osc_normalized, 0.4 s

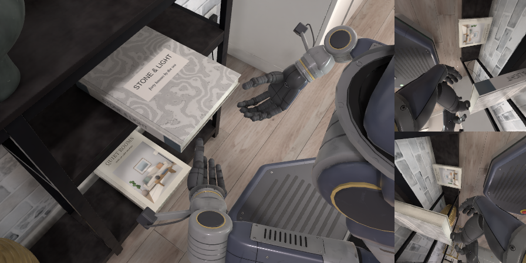R 329 -59 569, 57 82 0, 0 0 -100, 62, tips 15 9 124, 21 85 125, 4 85 125, -12 85 122, -27 88 109. L 327 133 568, 58 -81 0, 0 0 100, 61, tips 15 -9 124, 21 -85 125, 4 -85 126, -13 -86 122, -28 -88 109. Camera 131 413 1189, 32 -44 -84, -81 -59 0

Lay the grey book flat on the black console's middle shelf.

[0.170, 0.029, -0.097, 0.000, 0.000, 0.000, -0.28, 0.000, 0.000, 0.000, 0.000, 0.000, 0.000, 0.000, 0.000, 0.000, 0.000, 0.000, 0.000, 0.000, 0.000, 0.000, 0.180, -0.024, -0.091, 0.000, 0.000, 0.000, -0.27, 0.000, 0.000, 0.000, 0.000, 0.000, 0.000, 0.000, 0.000, 0.000, 0.000, 0.000, 0.000, 0.000, 0.000, 0.000]
